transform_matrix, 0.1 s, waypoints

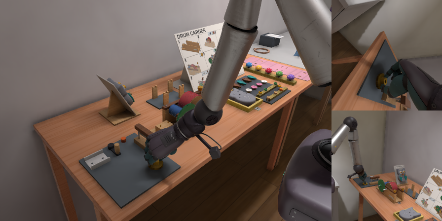R 502 133 22, 50 -13 -86, 25 97 0, 9, tips 15 28 124, 16 62 125, 7 43 74, -10 40 65, -21 39 59. Base. Camera 99 561 556, 55 -65 -52, -76 -65 0
matrix: -0.828 0.255 0.499 0.502 0.217 0.967 -0.133 0.133 -0.516 -0.002 -0.856 0.022; gripper: 0.009; thumb: 0.015 0.028 0.124; index: 0.016 0.062 0.125; middle: 0.007 0.043 0.074; ring: -0.010 0.040 0.065; little: -0.021 0.039 0.059
base: 0.000 0.000 0.000

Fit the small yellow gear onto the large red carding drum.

matrix: -0.829 0.255 0.499 0.502 0.217 0.967 -0.134 0.133 -0.516 -0.003 -0.857 0.026; gripper: 0.000; thumb: 0.017 0.045 0.119; index: 0.018 0.046 0.120; middle: 0.007 0.043 0.071; ring: -0.010 0.040 0.063; little: -0.021 0.039 0.057
base: -0.001 0.000 0.000
